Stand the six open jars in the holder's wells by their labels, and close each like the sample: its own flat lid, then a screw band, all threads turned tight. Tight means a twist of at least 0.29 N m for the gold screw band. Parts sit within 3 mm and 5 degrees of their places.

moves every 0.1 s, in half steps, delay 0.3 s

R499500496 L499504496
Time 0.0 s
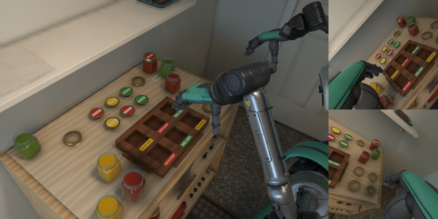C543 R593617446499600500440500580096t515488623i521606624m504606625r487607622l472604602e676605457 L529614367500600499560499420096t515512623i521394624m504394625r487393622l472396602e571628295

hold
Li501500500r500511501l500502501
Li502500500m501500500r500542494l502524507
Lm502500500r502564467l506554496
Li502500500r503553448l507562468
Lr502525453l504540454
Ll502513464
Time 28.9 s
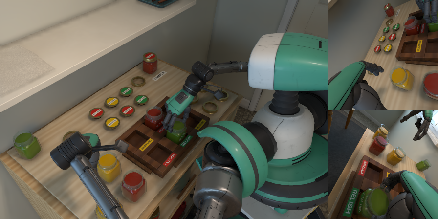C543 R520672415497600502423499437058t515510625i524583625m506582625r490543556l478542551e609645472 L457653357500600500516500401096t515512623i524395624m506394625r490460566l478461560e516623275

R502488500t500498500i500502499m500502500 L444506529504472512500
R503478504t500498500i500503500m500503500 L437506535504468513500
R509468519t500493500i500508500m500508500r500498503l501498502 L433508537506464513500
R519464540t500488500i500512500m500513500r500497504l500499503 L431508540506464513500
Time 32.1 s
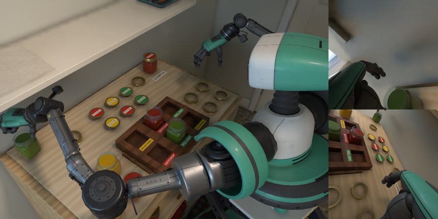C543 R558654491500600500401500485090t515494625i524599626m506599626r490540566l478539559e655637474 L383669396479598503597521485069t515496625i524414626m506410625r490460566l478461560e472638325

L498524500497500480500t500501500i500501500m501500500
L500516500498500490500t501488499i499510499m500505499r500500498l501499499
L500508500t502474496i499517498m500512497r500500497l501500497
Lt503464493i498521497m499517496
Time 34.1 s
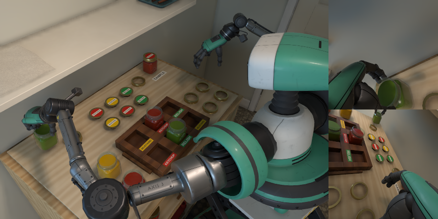C543 R558654491500600500401500485090t515494625i524599626m506599626r490540566l478539559e655637474 L406668404483598508586519453057t515491625i524419626m506419626r490458556l478459551e476635314

L595482549497536492500
L595484549497536492500
L595484549499536494500e492498515
L594486552502536498500
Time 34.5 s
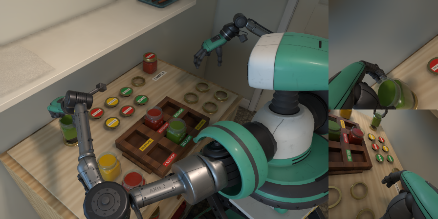C543 R558654491500600500401500485090t515494625i524599626m506599626r490540566l478539559e655637474 L426665414489599509572514432057t515491624i524419626m506419625r490457556l478458551e476634313

L593484550502536500500
L595486549502538500500
L595486549504538501500
L595486551506536501500
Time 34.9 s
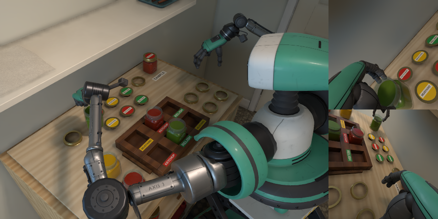C543 R558654491500600500401500485090t515494625i524599626m506599626r490540566l478539559e655637474 L446662425494599511552513416057t515491624i524419626m506419625r490457556l478458551e475634316

L595488549507536503500
L595488549507536503500
L595488549507536505500e491510542
L597490547507536505500e491508546
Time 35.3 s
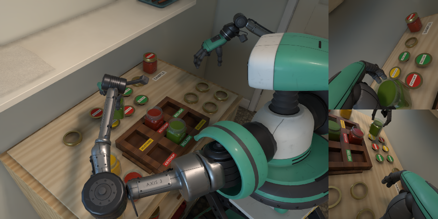C543 R558654491500600500401500485090t515494625i524599626m506599626r490540566l478539559e655637474 L469659437496599516524517404057t515491624i524419626m506419625r490457556l478458551e473637322

L598492543505536505500
L599498537503536506500
L602502528503536508500
L604508516499536508500
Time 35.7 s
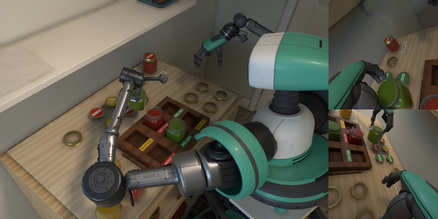C543 R558654491500600500401500485090t515494625i524599626m506599626r490540566l478539559e655637474 L489658447497598521498521402057t515491624i524419626m506419625r490457556l478458551e471639332

L596512505497532507500
L579510501497526507500
L555510499499518504500e500498526
L535504500501512504500
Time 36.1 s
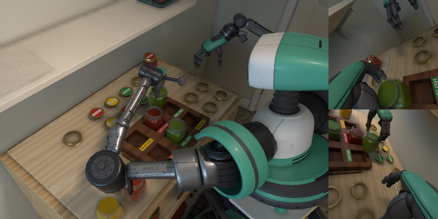C543 R558654491500600500401500485090t515494625i524599626m506599626r490540566l478539559e655637474 L508659450497598521475519405057t515491624i524419626m506419625r490457556l478458551e471643343

L516502499500506502500
hold
hold
hold
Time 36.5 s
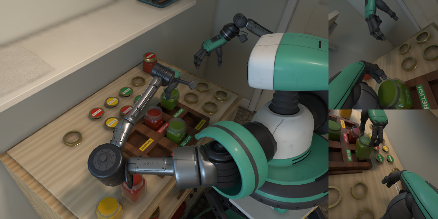C543 R558654491500600500401500485090t515494625i524599626m506599626r490540566l478539559e655637474 L516661450495598520465518408057t515491624i524419626m506419625r490457556l478458551e471643347

L504512497503500504500
L505522495503500506500t500481498
L505520491503500506500
L504510487
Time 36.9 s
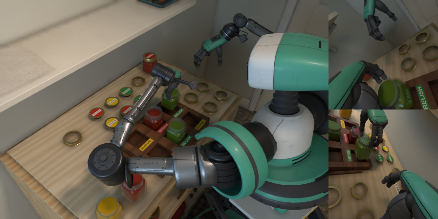C543 R558654491500600500401500485090t515494625i524599626m506599626r490540566l478539559e655637474 L516661450495598521465518408057t515491624i524419626m506419625r490457556l478458551e471643346

L503504481
L503502479
L502506489496500499500
L501514504488500498500
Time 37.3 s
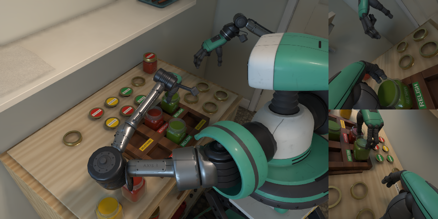C543 R558654491500600500401500485090t515494625i524599626m506599626r490540566l478539559e655637474 L517665447492597522465518408057t515491624i524419626m506419625r490457556l478458551e471644343

L497522517479500497500
L494528525475500498500
L496528525477500498500
L497526521481500497500
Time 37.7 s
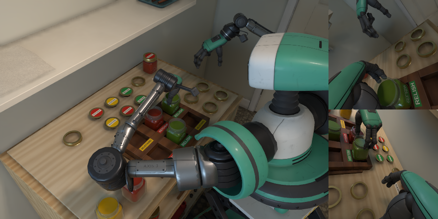C543 R558654491500600500401500485090t515494625i524599626m506599626r490540566l478539559e655637474 L517667449494599514465511407057t515490624i524418626m506418625r490457556l478458551e471644346

L498516512488502498500
L501508506
L502502502498500500500
hold
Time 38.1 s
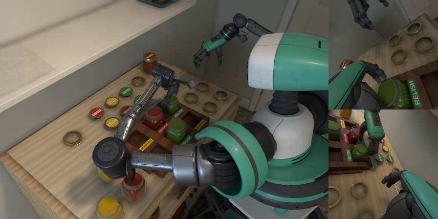C543 R558654491500600500401500485090t515494625i524599626m506599626r490540566l478539559e655637474 L516672452496600503465501406057t515490624i524418626m506418625r490457556l478458551e472646355

hold
L500504500t501490500i499506500m500504500
L502502498t501500500i500499500m500500501
L502500498t500501500m500499500
L502498500t500501500i500498500m500498500
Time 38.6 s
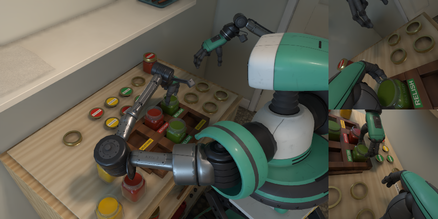C543 R558654491500600500401500485090t515494625i524599626m506599626r490540566l478539559e655637474 L516672452496600502465500406057t514491624i524419626m506418625r490457556l478458551e473646356

L500490500t500501500i500498500m500497499
L500478498t500502500i500497500m500497500
L498464488t501507500i500491500m500492500r500502503l500501501
L491458471t501512500i500486500m500487500r500501503l501502505
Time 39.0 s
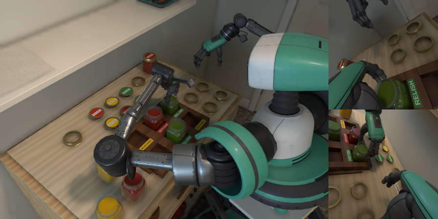C543 R558654491500600500401500485090t515494625i524599626m506599626r490540566l478539559e655637474 L516671452496600502465500406063t514494624i524417626m506416625r490457556l478458551e473645356

L481464444500504500500t501512500i500486500m501485500r500502507l500501504
L475478421500510500500r500500504l500501503
L469492408498514498500i500496500l500500502e494478400
L466500402498516498500m500499500r500500502
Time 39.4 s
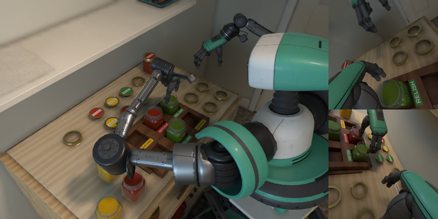C543 R558654491500600500401500485090t515494625i524599626m506599626r490540566l478539559e655637474 L515664448496600502464500407082t514503625i524405626m506406625r490458559l478460554e471642351

L466504400498518498500l501500502
L467506398498518498500r500500502
L466506400498518498500r500500502l500500502
L466506400498518498500l500500502
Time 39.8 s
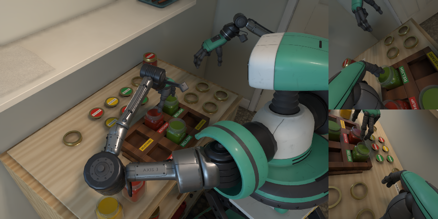C543 R558654491500600500401500485090t515494625i524599626m506599626r490540566l478539559e655637474 L507662426496600502454500411094t515508624i524398626m506399625r490459563l478460557e472638328

L465506398498518498500r500501501
L467506398498518498500r500501501
L466506400498518498500e567458416
L466506400498518498500e568470430
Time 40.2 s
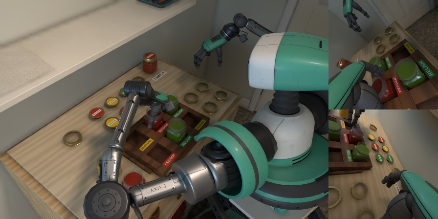C543 R558654491500600500401500485090t515494625i524599626m506599626r490540566l478539559e655637474 L501662408497600502444500417094t515508624i524399626m506399625r490459565l478460559e481627304

L463506399498518498500
L465506398498518498500
L465508398498518498500
L468510402498516498500
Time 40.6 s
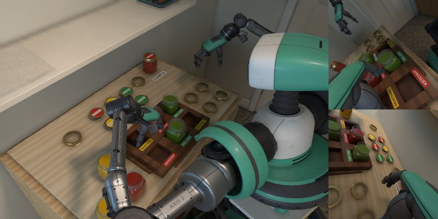C543 R558654491500600500401500485090t515494625i524599626m506599626r490540566l478539559e655637474 L493663384498600501433500426094t515508624i524399626m506399625r490460566l478460559e496619288

L472516413498516498500
L478520427498514498500
L486520450498510498500
L491516469
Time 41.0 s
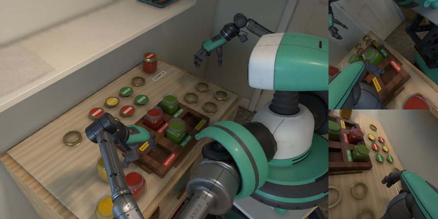C543 R558654491500600500401500485090t515494625i524599626m506599626r490540566l478539559e655637474 L487664367499600501426500433094t515508624i524399626m506399625r490460566l478460559e508617280

L496510487498502500500
hold
hold
hold
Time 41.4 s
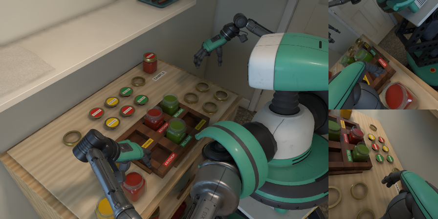C543 R558654491500600500401500485090t515494625i524599626m506599626r490540566l478539559e655637474 L484668357500600500422500438094t515508624i524399626m506399625r490460566l478460559e512617278

L500524500t500495500i500503500m500505500
L498544500t500489500i500508500m500511500
L498542500t500489500i500509500m500512500
L498526500t500490500i500509499m500512500
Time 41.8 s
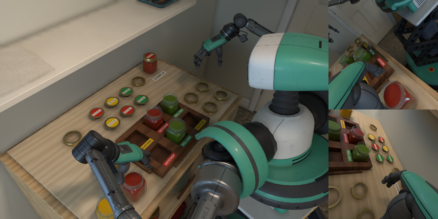C543 R558654491500600500401500485090t515494625i524599626m506599626r490540566l478539559e655637474 L484669357500600500422500438092t515507625i524399626m506400625r490460566l478460559e511617278

L500512500t500489500i500509500m500512500
Lt500491500i500510500m500505500
Lt500497500i500504500m500505500
Lt500503500i500503500m500500499
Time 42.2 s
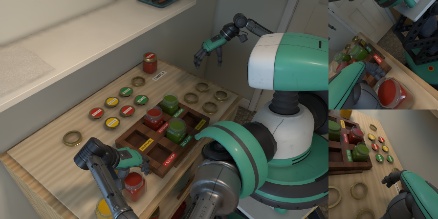C543 R558654491500600500401500485090t515494625i524599626m506599626r490540566l478539559e655637474 L484675357500600500422500438065t515493625i524412626m506415626r490460566l478460559e510617279

Lt500496499m500504499
Lt501480498i499509499m500510498r500500498l501500498
Lt502467494i499515498m500517497r500500497
Lt502465493i498517498m500518496l501500497
Lt502467493i498518498m499520496r500500497
Lt502471494i498516498m499518496r500500497l501500498
